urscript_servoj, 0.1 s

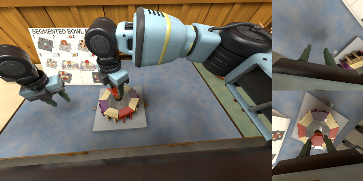R joints 126 5 -87 91 96 -93 -45, 453 57 142, 0 1 -100, -75 -67 0, 43. L joints 127 64 -97 119 91 -87 -104, 448 308 91, 1 0 -100, 38 -93 1, 43. Torso joints 357. Base. Head -4 53. Camera 206 -5 460, 61 -4 -79, -7 -100 0
servoj([2.2026, 0.0798, -1.5261, 1.5875, 1.6686, -1.6152, -0.7879]) # right
rq_move(155) # right
servoj([2.2084, 1.1252, -1.6891, 2.0740, 1.5939, -1.5207, -1.8103]) # left
rq_move(155) # left
set_torso([0.357])
set_base([0.000, 0.000, 0.0000])
set_head([-0.0699, 0.9191])

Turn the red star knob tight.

servoj([2.2339, 0.0777, -1.5400, 1.5819, 1.6929, -1.6125, -0.2683]) # right
rq_move(178) # right
servoj([2.2206, 1.1255, -1.6823, 2.0767, 1.6035, -1.5331, -1.8081]) # left
set_torso([0.352])
set_base([0.000, 0.000, -0.0001])
set_head([-0.0675, 0.9186])
